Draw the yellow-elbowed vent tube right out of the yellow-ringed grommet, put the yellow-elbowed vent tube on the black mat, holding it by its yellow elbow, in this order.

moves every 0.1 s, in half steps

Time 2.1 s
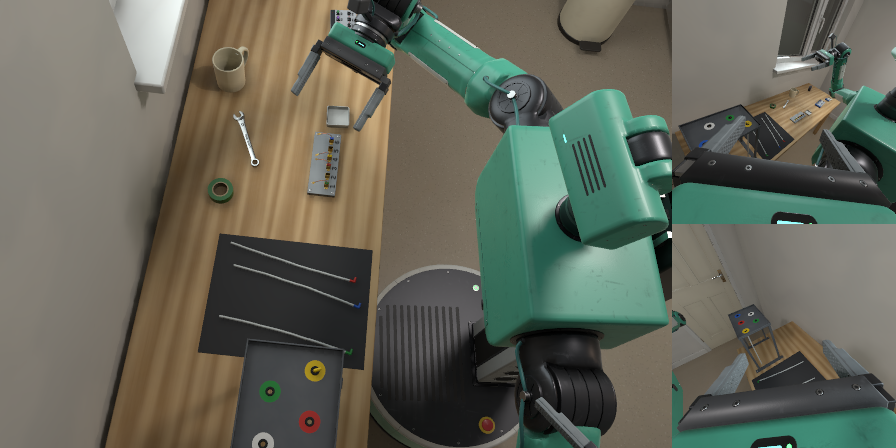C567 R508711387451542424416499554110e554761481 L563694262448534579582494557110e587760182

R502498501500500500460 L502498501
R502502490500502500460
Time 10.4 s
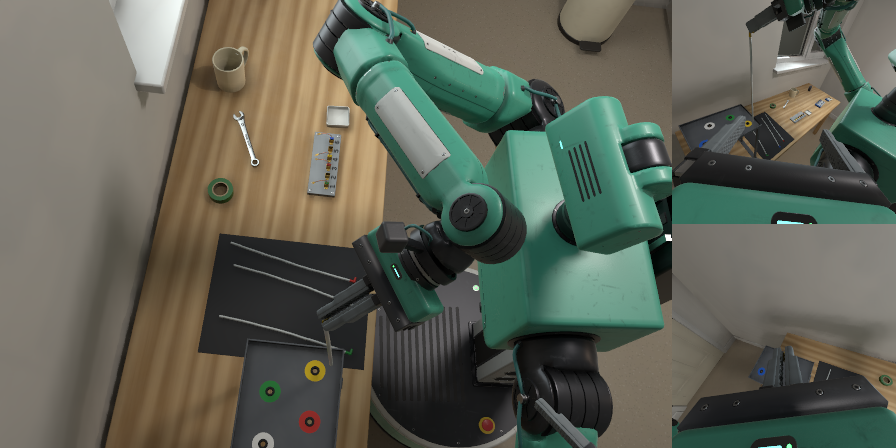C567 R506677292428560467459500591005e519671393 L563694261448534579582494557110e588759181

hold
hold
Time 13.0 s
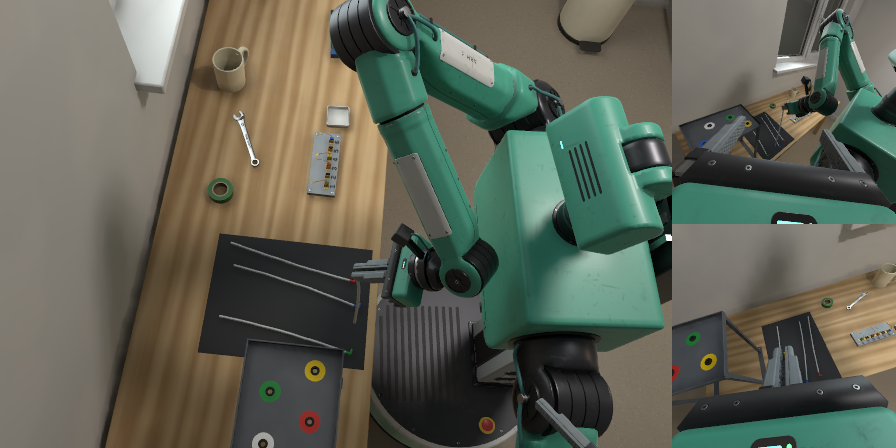C567 R524752331431571518525500597005e525664392 L564694261448534579582494557110e588759181

R498582504498504490500
R494560504497502492500
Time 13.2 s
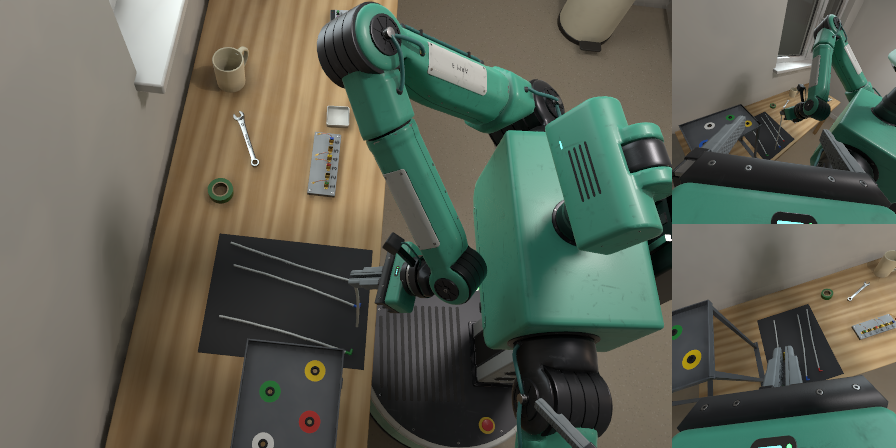C567 R524759331433572518526499597005e521670389 L563694261448534579582494557110e588759181

R482536508
R467518512497500497500
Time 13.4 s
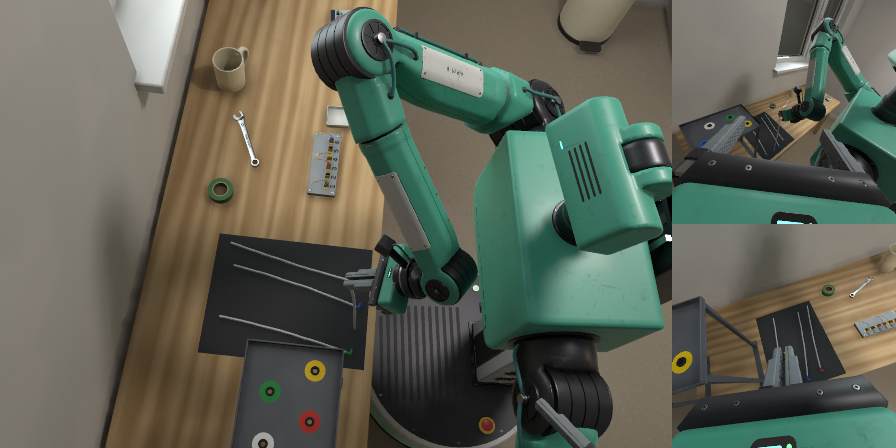C567 R521764332435574518526500597005e519673389 L564694261448534579582494557110e588759181

R445512518498500495500e486512548
R428514522499500493500e477530566
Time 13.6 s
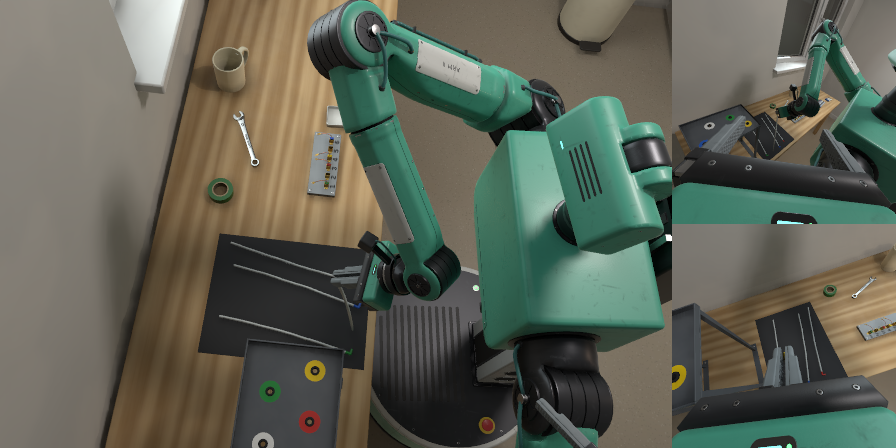C567 R517765333436575517526500596005e517674394 L564694261448534579582494557110e588759181

R416524524497498492500
R409534527498500490500
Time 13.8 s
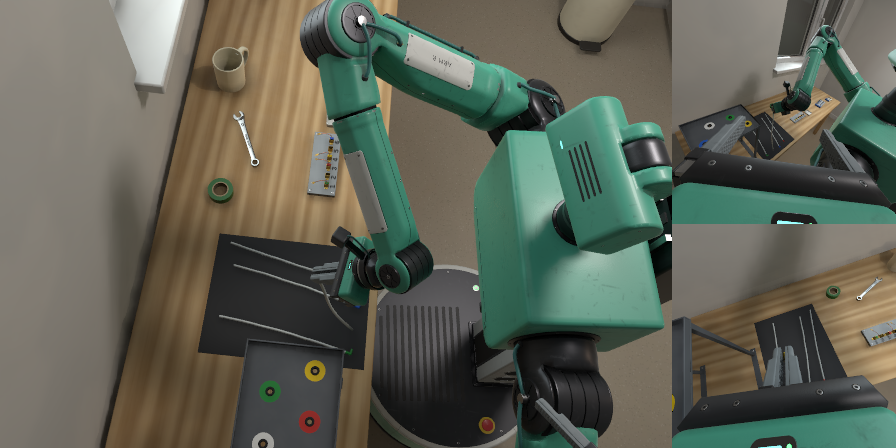C567 R505769336440578516526500597005e514679402 L563694262448534579582494557110e588759181

R409544527498500490500
R414552525498500490500
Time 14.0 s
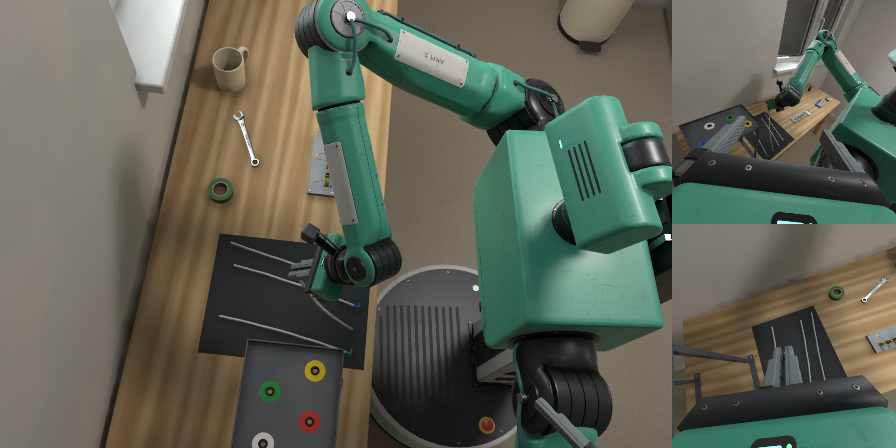C567 R495774339443580516526499596005e512684409 L563694262448534579582494557110e588759181

R419560522495498491500
R424568520495498491500e483552530
